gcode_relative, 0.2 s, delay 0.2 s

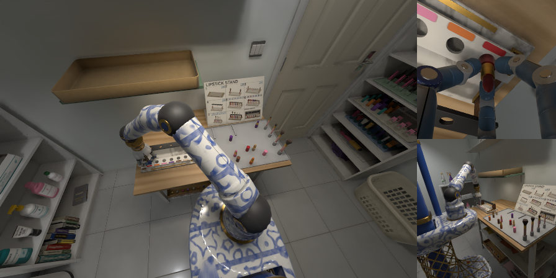R 442 400 64, 2 5 -100, 0 100 5, 18, tips 0 -15 146, 16 10 146, -15 9 147. Base. Head -11 54. Camera 12 137 771, 58 -12 -80, -20 -98 0

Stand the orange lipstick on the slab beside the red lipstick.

G91 G1 X0.0 Y0.1 Z2.8 A0.0 B0.0 C0.0 S22.8
M100 (thumb) 0.0 -1.3 0.0
M100 (middle) -1.1 0.2 0.0
